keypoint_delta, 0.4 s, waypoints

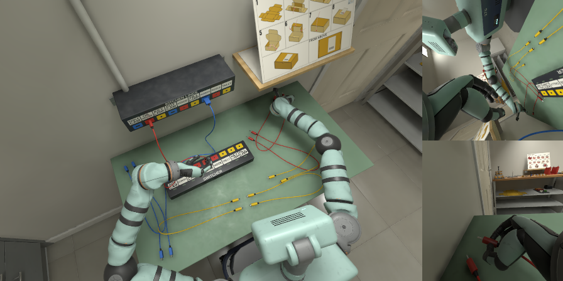R 374 949 769, -13 67 73, 99 4 15, 1, tips 14 28 90, 15 47 92, 5 37 53. L -54 688 287, 36 50 79, -91 0 41, 23, tips 12 -21 105, 18 -57 105, 3 -57 105. Base. Camera 1806, -3 88 47, 100 3 0

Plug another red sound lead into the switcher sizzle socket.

R490437375498504496487515485t503517491i504483487m500500500 L500500500504500498496500502t500500500m500500499 B500500500
